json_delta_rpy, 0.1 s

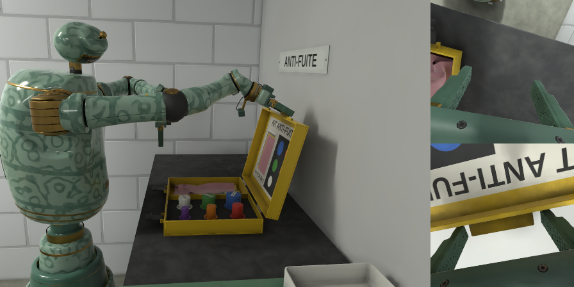R 782 -38 1187, 88 -4 -47, 4 100 -1, 99. L 341 290 1005, -1 0 -100, 0 100 0, 80. Base. Camera 354 -1153 1328, 15 96 -22, 99 -15 2

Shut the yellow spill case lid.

{"right": {"grip": 0.87}}
